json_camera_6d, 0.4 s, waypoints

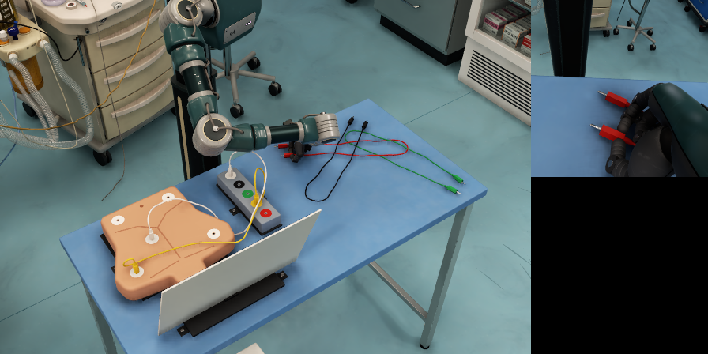R 79 -59 2002, -32 75 58, -12 -64 76, 0, tips 18 36 106, 19 58 107, 7 44 64, -10 41 58, -21 41 52. Base. Camera 1340, -1 -72 -69
{"arm": {"position": [0.079, -0.059, 2.002], "rotation": [-0.940, -0.172, -0.293, -0.118, -0.644, 0.756], "gripper": 0.000, "thumb": [0.018, 0.036, 0.106], "index": [0.019, 0.058, 0.107], "middle": [0.007, 0.044, 0.064], "ring": [-0.010, 0.041, 0.058], "little": [-0.021, 0.041, 0.052]}, "base": [0.000, 0.000, 0.000]}

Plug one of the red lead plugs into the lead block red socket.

{"arm": {"position": [0.079, -0.061, 2.000], "rotation": [-0.939, -0.171, -0.297, -0.123, -0.642, 0.757], "gripper": 0.000, "thumb": [0.020, 0.057, 0.092], "index": [0.023, 0.038, 0.093], "middle": [0.007, 0.045, 0.062], "ring": [-0.010, 0.041, 0.057], "little": [-0.021, 0.041, 0.052]}, "base": [0.000, 0.000, 0.000]}
